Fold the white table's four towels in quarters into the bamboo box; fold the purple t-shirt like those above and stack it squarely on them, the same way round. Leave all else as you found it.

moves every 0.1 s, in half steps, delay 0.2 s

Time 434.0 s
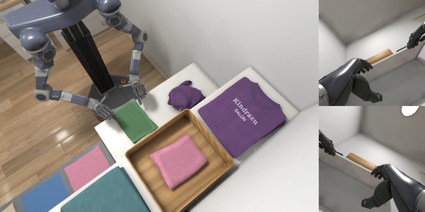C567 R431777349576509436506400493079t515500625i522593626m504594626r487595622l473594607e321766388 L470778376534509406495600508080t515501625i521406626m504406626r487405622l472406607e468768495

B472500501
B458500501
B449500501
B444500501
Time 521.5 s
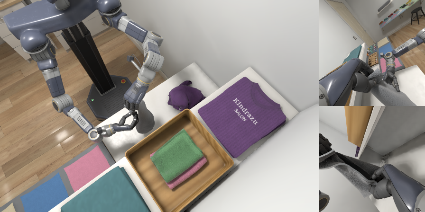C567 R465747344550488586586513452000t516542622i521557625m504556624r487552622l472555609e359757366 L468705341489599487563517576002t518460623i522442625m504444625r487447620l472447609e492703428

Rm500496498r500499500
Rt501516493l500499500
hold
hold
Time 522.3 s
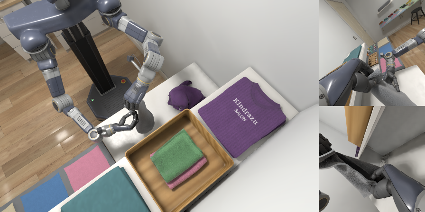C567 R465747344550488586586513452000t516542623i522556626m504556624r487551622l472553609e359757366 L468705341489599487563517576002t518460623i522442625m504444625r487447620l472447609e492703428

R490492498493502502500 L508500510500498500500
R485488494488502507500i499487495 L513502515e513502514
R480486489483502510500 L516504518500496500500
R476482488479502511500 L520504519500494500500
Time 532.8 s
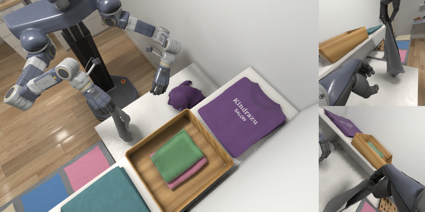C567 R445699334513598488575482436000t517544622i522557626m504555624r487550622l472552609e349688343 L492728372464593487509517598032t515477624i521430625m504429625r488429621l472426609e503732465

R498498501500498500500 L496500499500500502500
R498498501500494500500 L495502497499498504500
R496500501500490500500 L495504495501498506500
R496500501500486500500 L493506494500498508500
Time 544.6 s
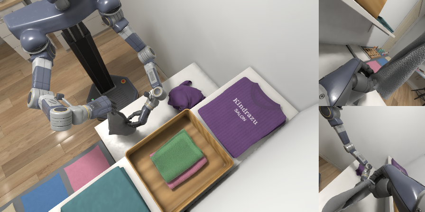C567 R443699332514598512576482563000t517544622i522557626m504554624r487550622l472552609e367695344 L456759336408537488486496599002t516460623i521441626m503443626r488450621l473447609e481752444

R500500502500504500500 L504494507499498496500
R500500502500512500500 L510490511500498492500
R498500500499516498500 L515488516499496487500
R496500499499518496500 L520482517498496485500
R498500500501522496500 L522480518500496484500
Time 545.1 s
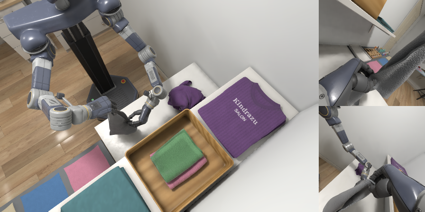C567 R443699332515598511579482558000t517544622i522557626m504554624r487550622l472552609e364697343 L458758338410541487484497599002t516460623i521441626m503443626r488450621l473447609e483752446

R499502496501524496500 L524478518500494482500
R499502496499522496500 L524478518498494481500
R499502496499522498500e472506497 L523476516498496483500
R499502496500524498500 L523476516500496484500
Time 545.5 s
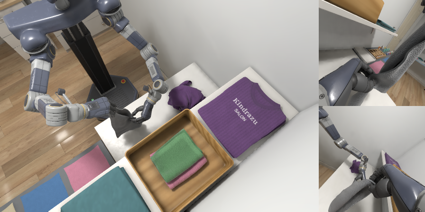C567 R443699331519598508587479544000t517544622i522557626m504554624r487550622l472552609e358701342 L463755341417553483480500598002t516459623i521441626m503443626r488450621l473447609e487751450

R499502496501524496500 L522476518500496484500
R499504496499522496500 L520474517498496483500t502482493
R499502496499522496500 L523472516498494481500e522480512
R499502496501522496500 L521474513498494481500e524476510
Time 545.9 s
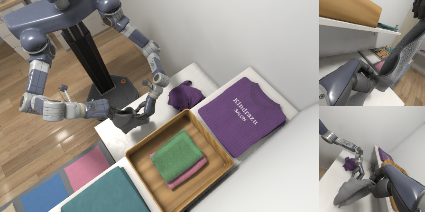C567 R444700329522597504593477528000t517544622i522557626m504554624r487550622l472552609e352703342 L469750345425563480477503597002t516459623i521441626m503444626r488450621l473447609e490748453

R499504494500524498500 L521472513498494481500l500501500e521478507
R500504492499524498500 L523470516499494479500i499515494
R500504492499522498500 L521468513499494479500t502482492
R500504492499522496500 L522468512499494479500
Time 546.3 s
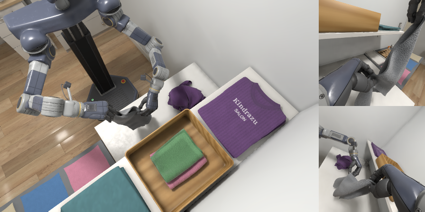C567 R444701327525597500596475511000t517544622i522557626m504555624r487550622l472552609e348705342 L474744347436573476473508596001t516459623i521441626m503444626r488450621l472448609e495743456

R500504492499522496500 L522466512499496479500
R498504489500524498500 L522466512499494479500
R500504490500524498500 L522466512499494479500
R500504492499522496500 L520464511499494479500
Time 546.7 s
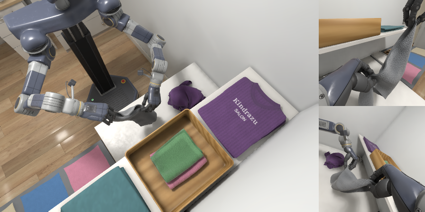C567 R444702324527596495596473494000t517544622i522557626m504555624r487550622l472552609e345706342 L480738350450582473471513595001t516459623i520441626m503444626r488450621l472448609e499738457

R500506492499522496500e487500501 L520462509499494479500
R500506492500522498500e487492501 L519464507499494479500
R500504492500522498500e494494501 L517464506498494481500
R500504492499522496500 L515464506499494479500
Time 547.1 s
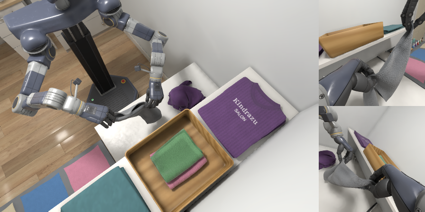C567 R445704322528596491593471479000t517544622i522557626m504555624r487550622l472552609e343706342 L485731351463588471469517593001t515459623i520441626m503444626r488450621l473448609e501733457

R500506492499522496500 L514462503499494479500
R499506494500522498500 L512462503499494479500
R499504494500522498500 L512460501499494477500e510456492
R501504494499520498500 L512460501499494477500
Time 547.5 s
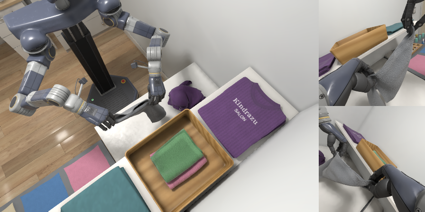C567 R445705319528595486587469462000t516544622i522557626m504555624r487550622l472552609e341705342 L490723352481593469467524591001t515458623i520441626m503444625r488450621l473448609e504724456

R501504494499520498500 L512458501499492477500
R501504494499520498500 L511460498499492479500
R499504496499518498500 L509462498498494481500
R499504496500516498500 L508468500498496483500
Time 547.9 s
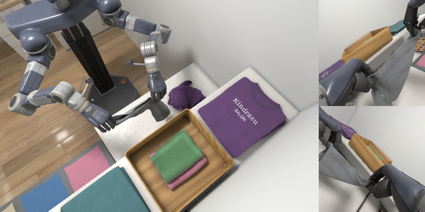C567 R446706317527594482580467450000t516544622i522557626m504556625r487550622l472552609e342705342 L493715352497595468467529590000t515458623i520441626m503444625r488450621l473448609e505717455

R500502498500512498500 L504476499499498487500
R500500500 L502486500500498492500
R498500501500502500500
L500498502
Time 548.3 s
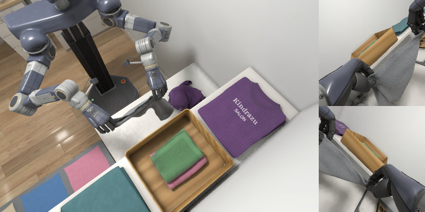C567 R446707316526594478573466441000t516544622i522557626m504556625r487550622l472552609e343704342 L496708351511594468468534589000t515458623i521441626m503444625r488450621l473448609e506710453

L500498502
hold
hold
hold
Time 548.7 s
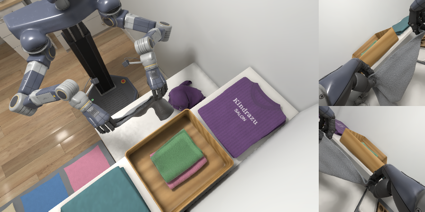C567 R446708316526594478572466440000t516544622i522557626m504556625r487550622l472552609e343704342 L496708351511594468468534588000t515458623i521441626m503445625r488450621l473448609e506710453

hold
hold
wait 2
R499498504500498500500 L497504503500500502500
R499496504500496502500e498494500 L495510505501502506500
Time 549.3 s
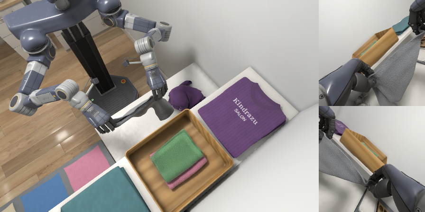C567 R446708316526594478573466440000t516544622i522557626m504556625r487550622l472552609e343704342 L496708351511594468468534588000t515458623i521441626m503445625r488450621l473448609e506710453

R497496505500490502500e494496501 L495518505500504510500
R496494507500486502500 L492526506501504515500
R496492509500482502500 L488534505501506521500
R496492509500478502500 L486538505501506523500e497536512
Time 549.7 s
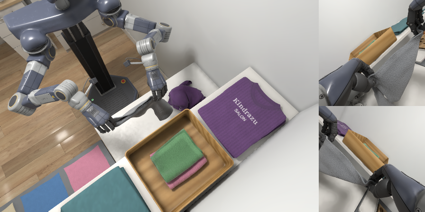C567 R446707316526594480576467444000t516544622i522557626m504556625r487550622l472552609e342703342 L495711351505595468468532589000t515458623i521441626m503445625r488450621l473448609e506713454

R496492509500478502500 L484540504501506523500e496534509
R497492512501478502500 L483540504501508523500e493534504
R497490512501478502500 L483538502500508525500
R497492512499478504500 L483538502500506525500
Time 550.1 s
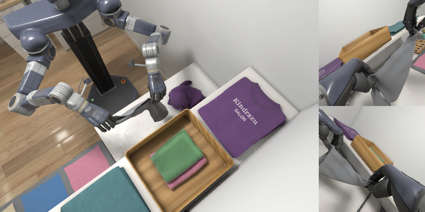C567 R445705319528595485586468459000t516544622i522557626m504555624r487550622l472552609e341705342 L491721352485594469467525591000t515458623i521441626m503445625r488450621l473448609e505722456

R497492514499478504500 L482538500503506523500
R497492514501476502500 L480536499503506521500
R497492514501476502500 L478536499501508521500
R497492514499476504500 L476536496501508523500
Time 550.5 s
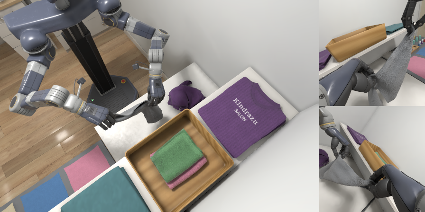C567 R445704321527596490592471475000t516544622i522557626m504555624r487550622l472552609e342706342 L486729351467590471468518593000t515458623i520441626m503445625r488450621l473448609e502731457

R496492516499474504500 L474536496501506523500
R498492516501474502500 L472534495501506521500
R498492516501476502500e513492499 L473534493501506521500
R496492516499476504500 L471534491501506523500
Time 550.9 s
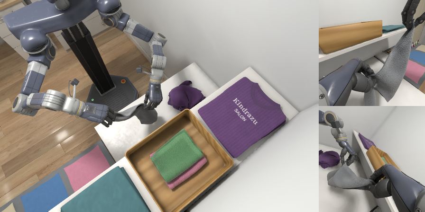C567 R444702324527596495596473493000t517544622i522557626m504555624r487550622l472552609e345706342 L480738350451583473470513595000t515458623i520441626m504445625r488450621l473448609e498738457

R497492514499476504500 L471532493501506523500e485522494
R499492514499476504500 L473530493501506521500
R499494512501476504500 L475528492501506521500
R497494512501476502500 L475524492501506521500
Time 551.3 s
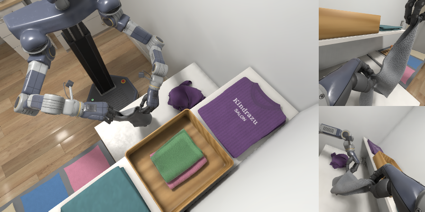C567 R444701327524597499596476512000t517544622i522557626m504555624r487550622l472552609e348704342 L474745348436573477473507596000t515459623i520441626m504445625r488450621l473448609e494744456

R497494512500476502500 L475524492499506520500
R497494512499476504500 L473524493500506518500
R498494510499476504500 L475522494502506519500
R498494510499476504500 L475520492502506519500
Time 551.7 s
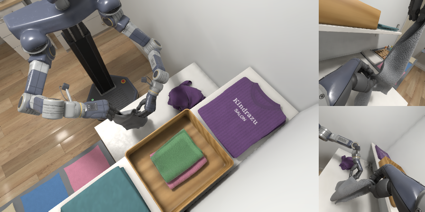C567 R444700329522598504593478529000t517544622i522557626m504554624r487550622l472552609e353702342 L468750346424562480477503597000t516459623i520441626m504445625r488450621l473448609e490749454

R498496510501476504500 L475520492502504519500
R498496510501476504500 L475518492500504518500
R500496510499476504500 L477518492500506518500
R498496510499476504500 L475518492502506519500
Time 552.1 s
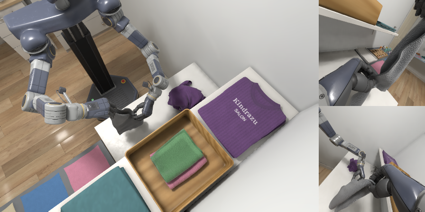C567 R443699331518598507588480544000t517544622i522557626m504554624r487550622l472552609e358700342 L463754344416552483480499598000t516459623i520441626m504446625r488450621l473448609e487751452

R498496508500478502500 L477512492500504516500
R499496506500482502500 L481510493501504515500
R499498506500486502500 L486506497500504510500i500515495
R499498506500492502500 L492502498t502482493
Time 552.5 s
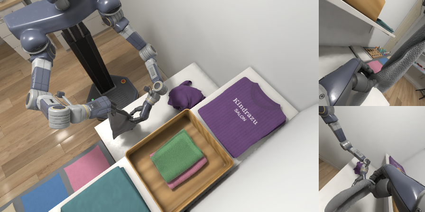C567 R443699332514598510578482560000t517544622i522557626m504554624r487550622l472552609e365696344 L457757341409539487485497599000t516459623i520441626m504446624r488450621l473448609e482754448

L496502501500500502500t501487495i500512496m501503499r499498500l500498500
Lt499499499i499504498m500498500r499493500l500494500
R497500503500500500500 Lt499506501i499500499m500495501r500491500l500491500
Lt499507501i499499499m500495501r500492500
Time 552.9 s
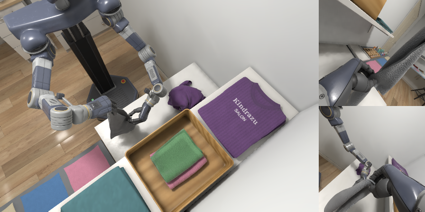C567 R443699332513599511576483563000t517544622i522557626m504554624r487550622l472552609e367695344 L456758341408536488486497599001t516459623i522441626m504445625r487448621l473446609e481754448

Lt499507501m500495501l500495500
R500498502 Lt500505500i500497500m500496500r500496500l500495500
Lt500503500
hold
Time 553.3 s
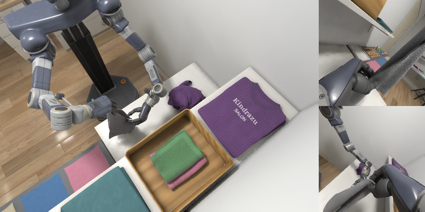C567 R443699332513599511576483563000t517544622i522557626m504554624r487550622l472552609e367695344 L456758341408536488485497599013t515467624i521440625m504439626r487439621l473438609e482754448

hold
Lt500503500i500497500m500497500r500497500l500497500
hold
L500498502t500502500
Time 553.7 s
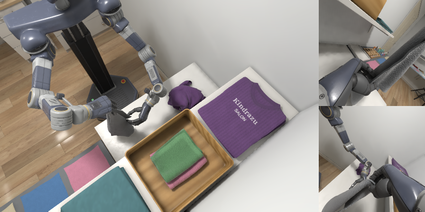C567 R443699332513599511576483563000t517544622i522557626m504554624r487550622l472552609e367695344 L457758341408536488485497599016t515469624i521438625m504437625r487437621l473435609e482754448

hold
Lt500503500i500497500m500497500r500497500l500497500
hold
Ll500498500
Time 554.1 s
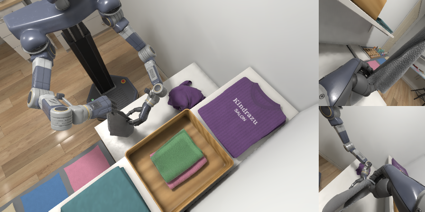C567 R443699332513599511576483563000t517544622i522557626m504554624r487550622l472552609e367695344 L457758341408536488485497599021t515471624i521435625m504435625r487435621l473433609e482754448

hold
hold
L503496503
L507494504
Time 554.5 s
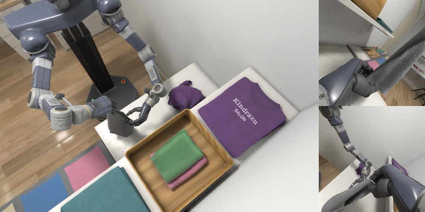C567 R443699332513599511576483563000t517544622i522557626m504554624r487550622l472552609e367695344 L457758341408537488485497599026t515474624i521433625m504432625r487432621l473430609e482754448

L517492504
L525488506
L531486508
L533484506e518478494
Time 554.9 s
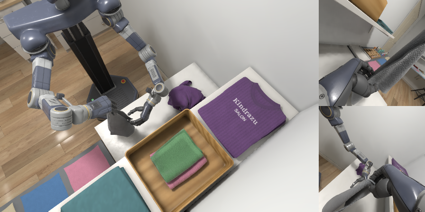C567 R443699332513599511576483563000t517544622i522557626m504554624r487550622l472552609e367695344 L460756341408536488485497599026t515474624i521433625m504432625r487432621l473430609e483753447

L532484506
L528488505
L519492505
L509494504
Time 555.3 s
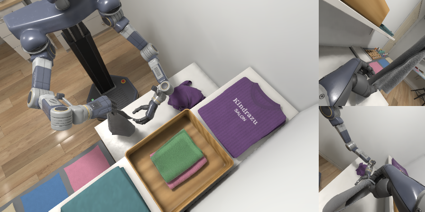C567 R443699332513599511576483563000t517544622i522557626m504554624r487550622l472552609e367695344 L467754342408537488485497599026t515474624i521433625m504432625r487432621l473430609e485750447

L503496503
hold
hold
hold
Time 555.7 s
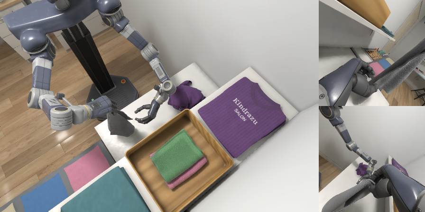C567 R443699332513599511576483563000t517544622i522557626m504554624r487550622l472552609e367695344 L469753342408536488485497599026t515474624i521433625m504432625r487432621l473430609e486749447

hold
hold
hold
hold
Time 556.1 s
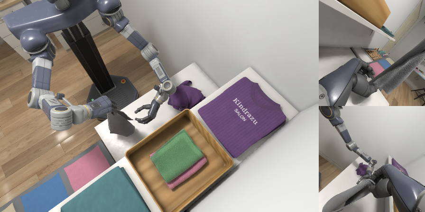C567 R443699332513599511576483563000t517544622i522557626m504554624r487550622l472552609e367695344 L469753342408536488485497599026t515474624i521433625m504432625r487432621l473430609e486749447

hold
hold
hold
hold
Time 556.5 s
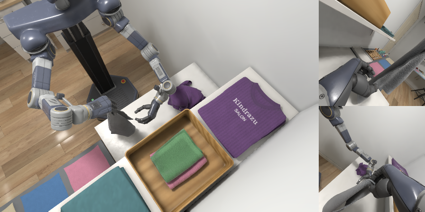C567 R443699332513599511576483563000t517544622i522557626m504554624r487550622l472552609e367695344 L469753342408536488485497599026t515474624i521433625m504432625r487432621l473430609e486749447

hold
hold
hold
hold
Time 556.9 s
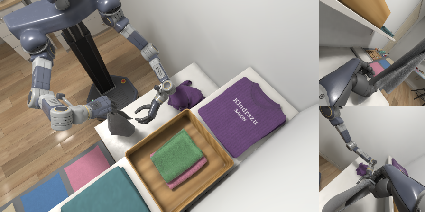C567 R443699332513599511576483563000t517544622i522557626m504554624r487550622l472552609e367695344 L469753342408536488485497599026t515474624i521433625m504432625r487432621l473430609e486749447

hold
hold
hold
hold
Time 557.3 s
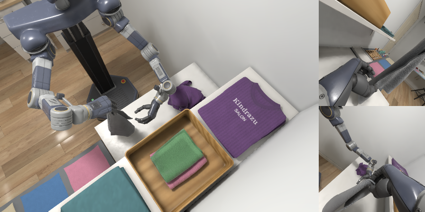C567 R443699332513599511576483563000t517544622i522557626m504554624r487550622l472552609e367695344 L469753342408536488485497599026t515474624i521433625m504432625r487432621l473430609e486749447

hold
hold
hold
hold
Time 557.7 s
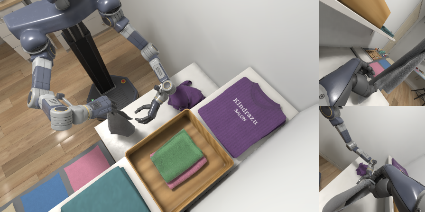C567 R443699332513599511576483563000t517544622i522557626m504554624r487550622l472552609e367695344 L469753342408536488485497599026t515474624i521433625m504432625r487432621l473430609e486749447

hold
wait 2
L496498501
L494500501t500498500i500501500r500501500l500501500
L487504501t500499500m500501500
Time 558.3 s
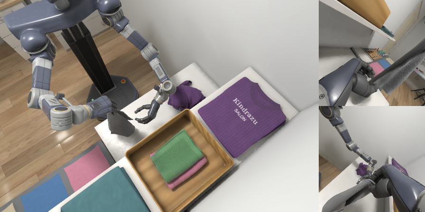C567 R443699332513599511576483563000t517544622i522557626m504554624r487550622l472552609e367695344 L469753342408536488485497599026t515474624i521433625m504432625r487432621l473430609e486749447

L484506500
L480506499i500501500m500502500r500501500l500501500
L475508500m500501500r500501500l500501500
L475508502t501494499i500503499m500501499
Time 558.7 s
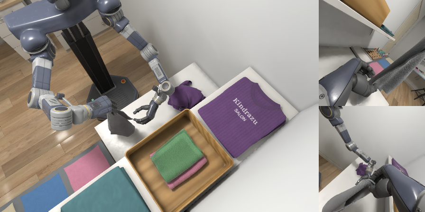C567 R443699332513599511576483563000t517544622i522557626m504554624r487550622l472552609e367695344 L466754342408537488486497599024t515473624i521434625m504433625r487433621l472431609e485750447

L477508503t501500500i500501500m500501500r500501500l500501500
L477508503t500495499i500503500m500502500
L476508504t500500501i500501500r500502500l500502500
L478504507t500495499i500502499
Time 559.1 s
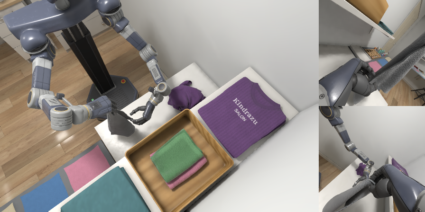C567 R443699332513599511576483563000t517544622i522557626m504554624r487550622l472552609e367695344 L461756342408536488485497599020t516470624i521436625m504435625r487434621l472432609e483753448

L482504508t500501500i500500501m500501500
L486502505t500501500i500499500
L493502504
hold
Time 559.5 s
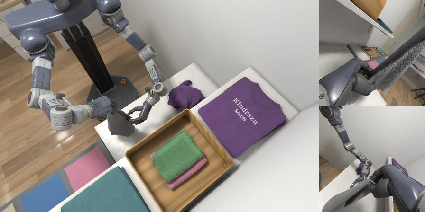C567 R443699332513599511576483563000t517544622i522557626m504554624r487550622l472552609e367695344 L457758342408536488485497599017t515469624i521437626m504437625r487436621l472434609e482755449

hold
Lt500497500i500503500m500503500r500503500l500503500
Lt500498500i500501500m500501500r500505500l500505500
Lt501491498i500504499m500502499r500505500l500505500
